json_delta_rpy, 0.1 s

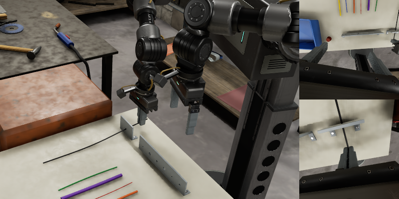R 469 72 896, 1 0 -100, 30 -95 0, 3. L 457 371 1134, 0 0 -100, 0 -100 0, 110. Camera 830 1140 1747, -28 -78 -56, -95 29 8

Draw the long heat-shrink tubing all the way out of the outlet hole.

{"right": {"position": {"x": -19.2, "y": -7.4, "z": 2.9}, "rotation": {"roll": -0.3, "pitch": -0.3, "yaw": 0.7}, "grip": 0.00}}
